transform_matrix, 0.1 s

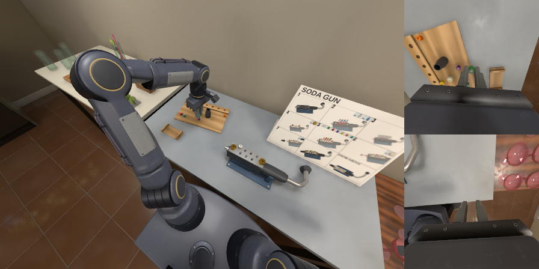R 267 -420 182, 0 0 -100, -1 -100 0, 20. L 429 312 123, 0 0 -100, -98 17 0, 13. Base. Head 33 54. Camera 33 39 619, 49 31 -81, 54 -84 0
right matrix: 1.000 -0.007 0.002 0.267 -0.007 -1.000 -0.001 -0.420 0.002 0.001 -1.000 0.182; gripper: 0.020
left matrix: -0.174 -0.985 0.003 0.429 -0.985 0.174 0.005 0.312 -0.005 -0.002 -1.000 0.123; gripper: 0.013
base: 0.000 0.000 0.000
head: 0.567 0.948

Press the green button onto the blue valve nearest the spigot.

right matrix: 1.000 -0.007 0.002 0.267 -0.007 -1.000 0.000 -0.420 0.002 0.000 -1.000 0.182
left matrix: -0.217 -0.976 -0.005 0.415 -0.976 0.217 0.000 0.260 0.001 0.005 -1.000 0.133; gripper: 0.000
